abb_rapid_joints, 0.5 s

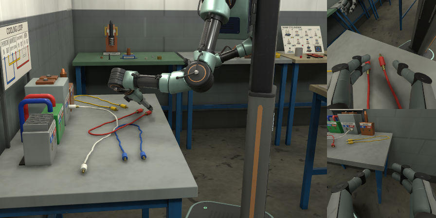R joints -38 40 110 122 -23 -11, 393 -260 70, 74 57 -36, 63 -78 6, 49, tips 0 -34 145, 12 32 147, -12 32 147. L joints -1 28 91 81 -100 -34, 367 220 58, -18 -78 -60, -81 46 -35, 50, tips 0 34 145, 12 -33 147, -12 -33 147. Torso joints 811. Base. Camera -194 1703 487, 29 -92 -27, -95 -31 1
T_ROB_R: MoveAbsJ [-38.3,39.9,109.5,121.6,-22.6,-11.3], vmax, fine, tool0;
T_ROB_R: g_MoveTo 48.6;
T_ROB_R: Set_thumb [0.0,-33.9,145.3];
T_ROB_R: Set_index [11.5,31.8,146.6];
T_ROB_R: Set_middle [-11.5,31.8,146.6];
T_ROB_L: MoveAbsJ [-1.4,28.5,91.2,80.7,-99.9,-34.2], vmax, fine, tool0;
T_ROB_L: g_MoveTo 49.5;
T_ROB_L: Set_thumb [0.0,33.8,145.3];
T_ROB_L: Set_index [11.5,-32.7,146.5];
T_ROB_L: Set_middle [-11.5,-33.0,146.9];
Set_torso [811.2];
Set_base [0.0,0.0,0.0];

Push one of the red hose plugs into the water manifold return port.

T_ROB_R: g_MoveTo 49.1;
T_ROB_R: Set_thumb [0.0,-34.2,145.6];
T_ROB_R: Set_index [11.5,32.2,146.6];
T_ROB_R: Set_middle [-11.5,32.2,146.6];
T_ROB_L: MoveAbsJ [-0.7,25.5,87.4,77.2,-99.4,-37.1], vmax, fine, tool0;
T_ROB_L: g_MoveTo 25.5;
T_ROB_L: Set_thumb [0.0,21.8,145.3];
T_ROB_L: Set_index [11.5,-20.7,146.5];
T_ROB_L: Set_middle [-11.5,-19.4,146.9];
Set_base [-0.1,-0.1,0.0];
